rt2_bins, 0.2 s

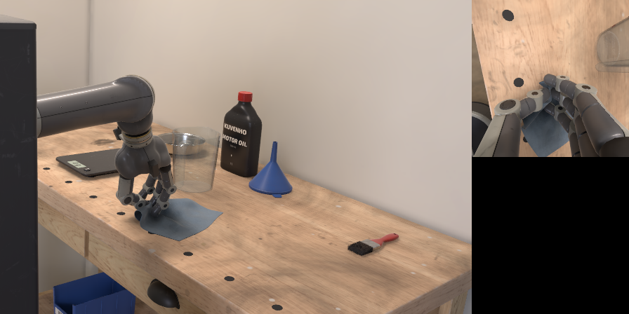R 470 -634 910, 23 -35 -91, -16 -93 32, 0, tips 0 -13 174, 30 -3 175, 0 9 181, -30 -2 175. Camera -572 110 1397, 69 -66 -28, -67 -74 9

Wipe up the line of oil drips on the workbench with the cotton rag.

0 127 128 127 128 128 128 255 128 128 128 128 128 128 128 128 128 128 128 128
